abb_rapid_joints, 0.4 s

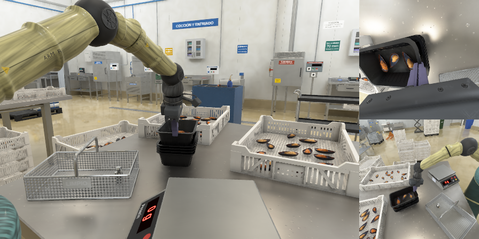R joints 44 56 -6 63 15 48 -121, 547 -488 143, 24 -11 -96, -87 41 -27, 1. Torso joints 782. Camera -273 -268 386, 94 -27 -22, -28 -96 0
MoveAbsJ [44.4,56.3,-5.7,62.9,14.6,47.5,-120.7], vmax, fine, tool0;
g_MoveTo 1.2;
Set_torso [782.1];

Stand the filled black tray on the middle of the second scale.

MoveAbsJ [42.8,51.8,-8.4,63.3,14.0,50.9,-114.1], vmax, fine, tool0;
g_MoveTo 0.0;
